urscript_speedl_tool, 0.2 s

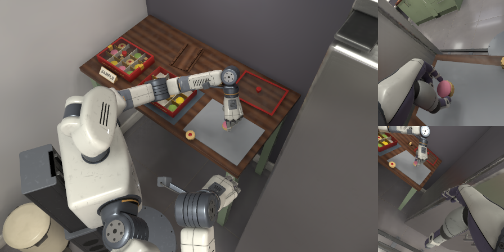R 54 838 313, 0 100 0, 58 0 81, 96, tips 15 -12 123, 21 106 124, 4 106 125, -13 107 122, -28 104 102. L 151 1153 771, 1 100 0, -11 0 99, 23, tips 15 -20 124, 15 -73 125, 6 -44 66, -10 -41 60, -22 -41 54. Base. Camera 1238, -1 83 55, 100 1 0

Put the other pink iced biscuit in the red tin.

speedl(in_tool([0.000, 0.000, 0.000, 0.00, 0.00, 0.00]), a=5) # right
rq_move(0) # right
set_thumb([0.000, 0.000, 0.000]) # right
set_index([0.000, 0.000, 0.000]) # right
set_middle([0.000, 0.000, 0.000]) # right
set_ring([0.000, 0.000, 0.000]) # right
set_little([0.000, 0.000, 0.000]) # right
speedl(in_tool([0.232, 0.173, -0.001, 0.00, 0.00, 0.00]), a=5) # left
rq_move(233) # left
set_thumb([0.000, 0.000, 0.000]) # left
set_index([0.000, 0.000, 0.000]) # left
set_middle([0.000, 0.000, 0.000]) # left
set_ring([0.000, 0.000, 0.000]) # left
set_little([0.000, 0.000, 0.000]) # left
set_base([0.000, 0.000, 0.00])
